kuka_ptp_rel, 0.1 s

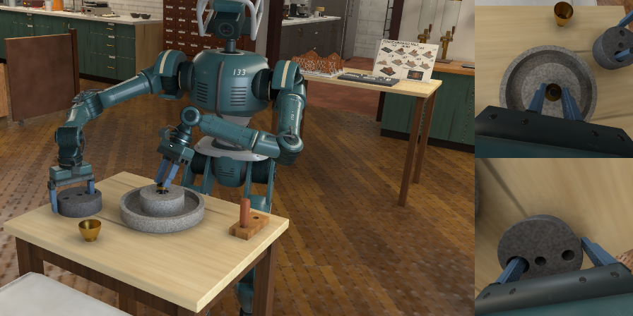R joints 66 43 -69 70 -108 88 -32, 555 -320 22, 0 0 -100, 83 -56 0, 102. L joints 64 11 -69 99 -135 87 43, 487 -61 108, 41 -26 -88, -54 -84 -1, 30. Torso joints 361. Base. Camera 1740 467 676, -91 -22 -34, -26 97 5

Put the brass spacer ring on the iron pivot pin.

L: PTP_REL {A1 -0.22, A2 0.09, A3 -0.18, A4 -0.06, A5 -0.20, A6 -0.29, A7 -0.02}
L: GRIP(0.4)
